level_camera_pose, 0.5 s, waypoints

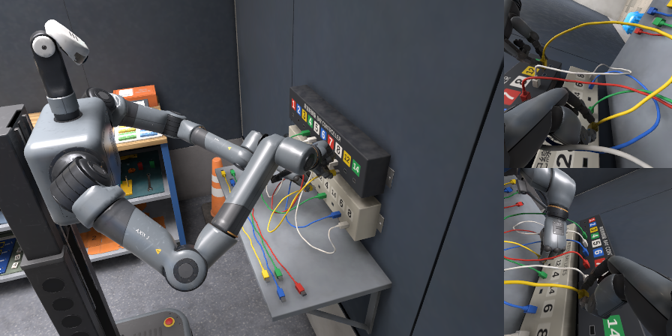R 192 586 863, 59 79 17, 7 -25 96, 2, tips 16 35 123, 25 61 125, 6 45 63, -14 43 56. L 151 743 1009, 58 80 16, -57 26 78, 2, tips 16 -34 123, 25 -60 125, 6 -45 64, -13 -42 57. Base. Camera 870, -2 55 84, 100 4 0
R548647466559579517507475596002t500500500i500500500m500500500r500500500 L538686502558580516443526578002t500500500i500500500m500500500r500500500 B500500500

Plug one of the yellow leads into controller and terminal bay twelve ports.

R552646466558580514506479598000t503513496i499486495 L540686503558581511447528580000t503487496i499514495
